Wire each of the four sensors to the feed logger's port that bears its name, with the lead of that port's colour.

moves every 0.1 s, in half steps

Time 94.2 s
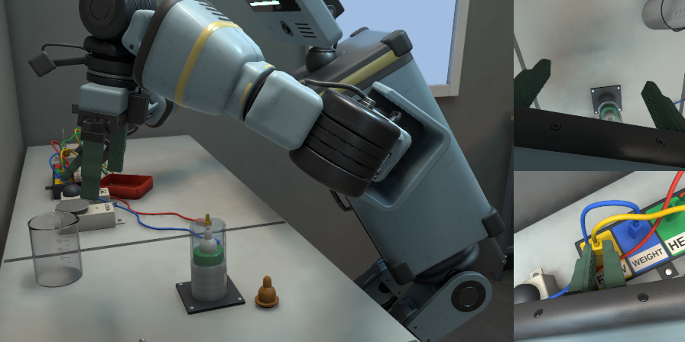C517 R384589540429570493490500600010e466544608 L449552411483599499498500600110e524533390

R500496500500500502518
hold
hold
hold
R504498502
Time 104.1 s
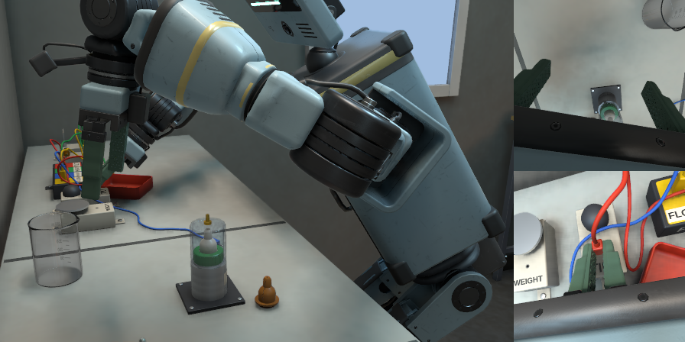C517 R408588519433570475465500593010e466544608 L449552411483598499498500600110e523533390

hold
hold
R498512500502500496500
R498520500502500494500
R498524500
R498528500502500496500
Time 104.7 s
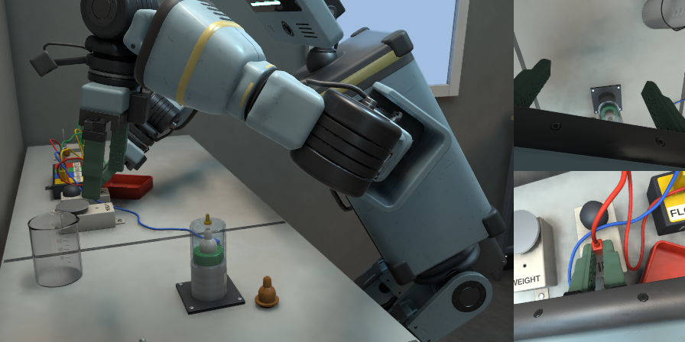C517 R408589519434571475464500593010e466545607 L449552411483598499498500600110e524533390

R498528500502500494500
R498532500
hold
hold
R498524500502502494500
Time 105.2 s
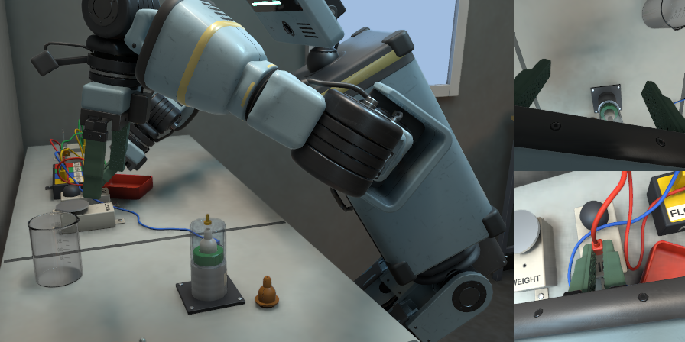C517 R408589519433570475465499593010e466545607 L449552411483598499498500600110e524533390

R498514500500502496500
R498504500500500498500
R498498500498500500500
R498496500
hold
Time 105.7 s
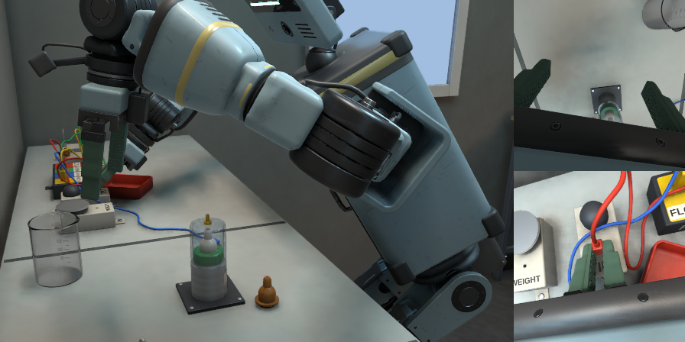C517 R408589519434570475465500594010e466545607 L449552411483599499498500600110e523534390

R498496500500500502500
hold
hold
R500500500500500500500
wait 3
R500500500500500500518
hold
hold
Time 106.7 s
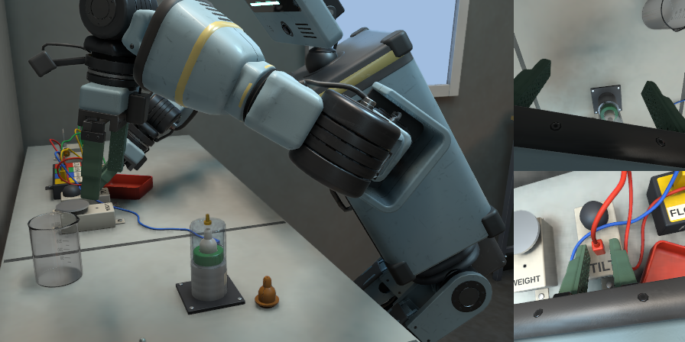C517 R408589519433570475465500594028e466545607 L449552411483599499498500600110e523533390

hold
hold
R506492502
R514482505
R526468509498502498500
R537462512498506492500
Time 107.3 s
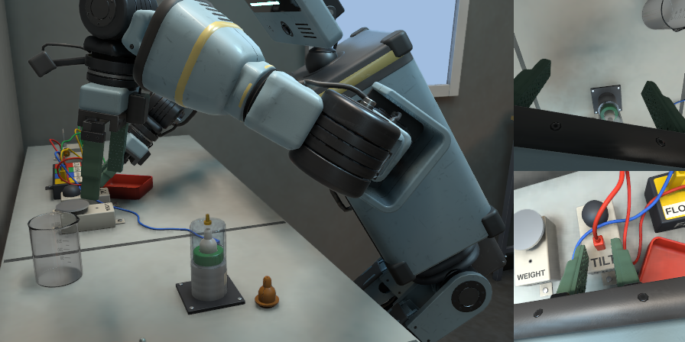C517 R411585520434571475465500594028e466543609 L449552411483599499498500600110e524533390

R546456507499510482500
R548456495497512476500
R545458482496514472500
R542462474496516468500
R540462470494516468500
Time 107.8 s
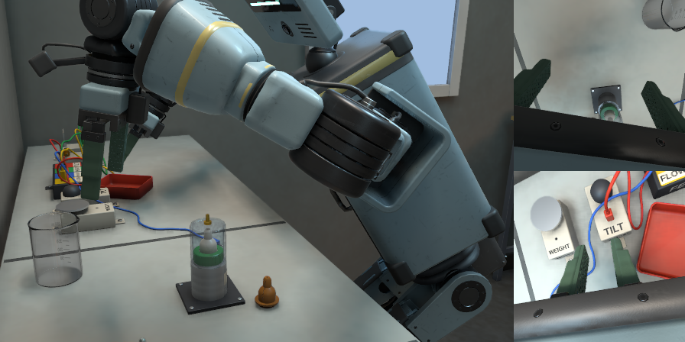C517 R423574518448583479478510597028e467535605 L449552411483599499498500600110e524533390

R540464466494516468500
R540468466496516468500
R542472464496516468500
R544482462494516468500
R546492461494516468500
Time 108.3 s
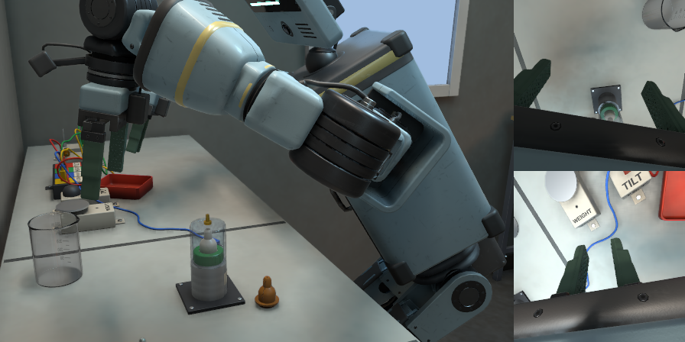C517 R435566509473594480497520598028e467531593 L449552411483599499498500600110e523533390

R548500457496516468500
R549504455496516468500
R551506455494516468500
R550508457494518470500
R551506455494516470500
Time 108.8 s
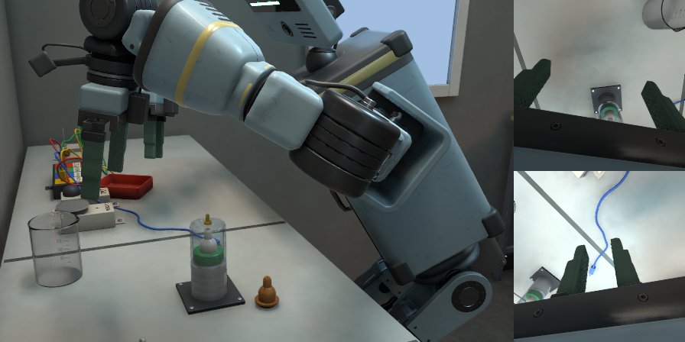C517 R448567497499597478519522596028e467534582 L449552411483599499498500600110e523533390

R551506455494516468500
R549506455496516468500
R548508457496516468500
R544514462494516468500
R536522468494516468500
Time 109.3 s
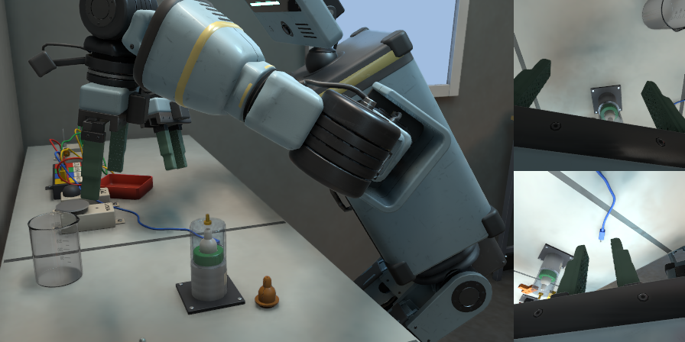C517 R461570485524593471539518590028e467540573 L449552411483599499498500600110e523533390

R528530473494516468500
R523538479494516468500
R521542483494516468500
R519542485494516468500
R517540485496516470500
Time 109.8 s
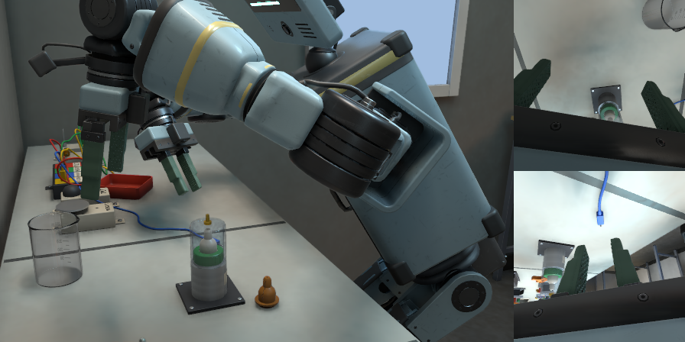C517 R468580479545580461557508582028e467554572 L449552411483599499498500600110e523533390

R515536487495514474500
R511526491497510480500
R506516492497508488500
R504508496498504494500
hold
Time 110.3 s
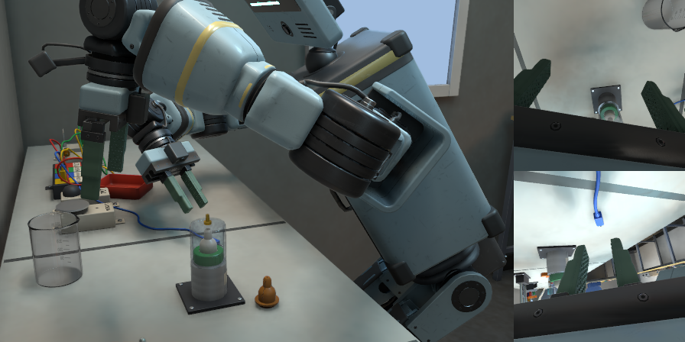C517 R471586477554571454565500576028e467562573 L449552411483599499498500600110e524533390

hold
R504506496500500500494
R511516491
R521528483
R527538479
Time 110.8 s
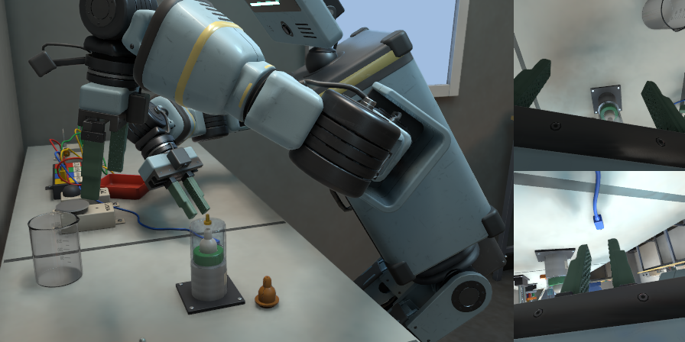C517 R473589475554571454564500576022e468564572 L449552411483599499498500600110e524533390

R529542480500502500500
R525542481
R519536487
R510528493
R504520496
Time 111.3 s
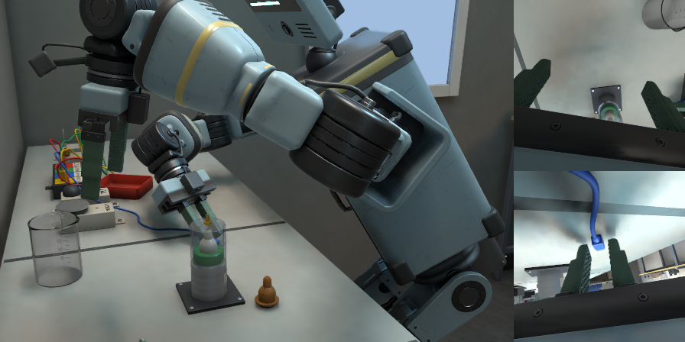C517 R478599470554571454565500576022e469570570 L449552411483599499498500600110e523533390

R502512498
hold
R500506500502500500500
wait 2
R500506500502500500478
hold
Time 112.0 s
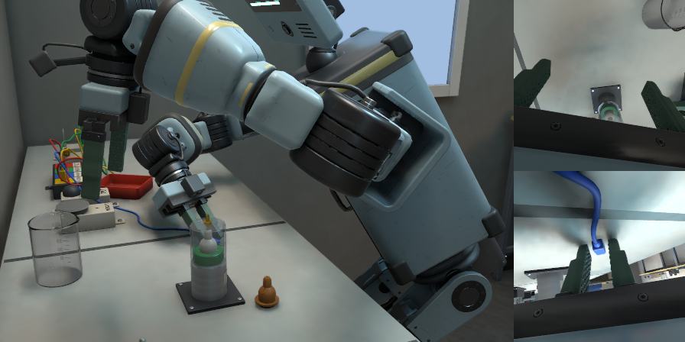C517 R478600470553571453565501576017e469571570 L449552411483599499498500600110e524533390

hold
R504506502
R504500502502498500500
R504490502502496504500
R498472504503494510500
